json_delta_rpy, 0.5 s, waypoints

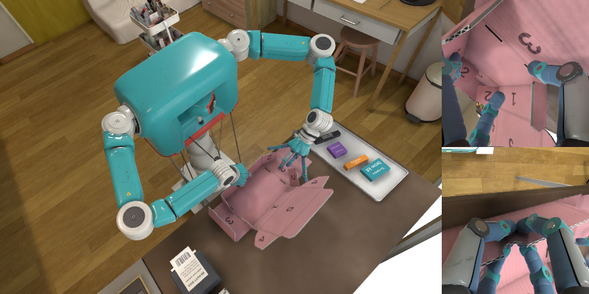R 358 -17 807, -7 48 -87, 72 63 29, 0, tips 0 -9 121, 11 0 121, 0 5 123, -6 0 122. L 442 123 815, -8 -69 -72, -2 73 -69, 40, tips 0 27 123, 94 0 111, 0 -27 123, -94 0 110. Base. Camera 741 -309 1739, -49 28 -82, 66 74 -14

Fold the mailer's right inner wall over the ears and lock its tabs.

{"right": {"position": {"x": -1.6, "y": -1.3, "z": -7.8}, "rotation": {"roll": -0.6, "pitch": 0.5, "yaw": 0.1}, "thumb": {"thumb_x": -3.0, "thumb_y": 25.0, "thumb_z": -19.0}, "index": {"index_x": -26.0, "index_y": -4.0, "index_z": -18.0}, "middle": {"middle_x": 0.0, "middle_y": -39.0, "middle_z": -46.0}, "ring": {"ring_x": 39.0, "ring_y": 0.0, "ring_z": -60.0}}, "left": {"position": {"x": 1.2, "y": -11.1, "z": -9.8}, "rotation": {"roll": 0.0, "pitch": 2.0, "yaw": -1.5}, "thumb": {"thumb_x": 0.0, "thumb_y": 0.2, "thumb_z": 0.2}, "index": {"index_x": 3.3, "index_y": 0.0, "index_z": -3.2}, "middle": {"middle_x": 0.0, "middle_y": -0.4, "middle_z": 0.1}, "ring": {"ring_x": -2.5, "ring_y": 0.0, "ring_z": -2.4}}, "base": {"forward": 0.2, "left": 0.0, "turn_left": 0.0}}
